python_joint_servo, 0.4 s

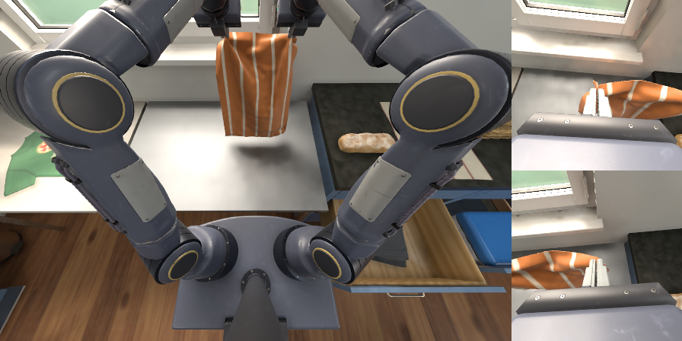R joints -31 28 -8 61 -32 60 26, 636 -109 846, 67 0 -74, 0 -100 0, 2. L joints -35 30 -13 60 -30 60 26, 635 92 846, 67 0 -74, 0 -100 0, 3. Torso joints 554. Base. Head 0 62. Camera 38 0 1101, 47 0 -88, 0 -100 0
right.servo_j([-0.537, 0.494, -0.138, 1.068, -0.554, 1.043, 0.448])
right.gripper.move(0.002)
left.servo_j([-0.616, 0.523, -0.225, 1.052, -0.518, 1.042, 0.460])
left.gripper.move(0.003)
torso.move(0.554)
base.move(0.000, 0.000, 0.000)
head.move(-0.001, 1.083)

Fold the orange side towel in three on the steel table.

right.gripper.move(0.001)
left.servo_j([-0.616, 0.523, -0.226, 1.051, -0.519, 1.043, 0.462])
left.gripper.move(0.001)
head.move(-0.002, 1.083)
